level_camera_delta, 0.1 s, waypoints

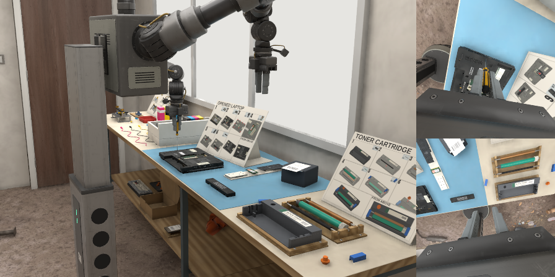R 195 216 1611, 0 100 0, 48 0 -88, 30. L -161 504 2268, 0 100 1, 83 0 56, 14. Base. Camera 1457, 0 24 97, 100 0 0

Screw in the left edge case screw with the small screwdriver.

R501500500499501501500 L500503501499536500486 B500500499
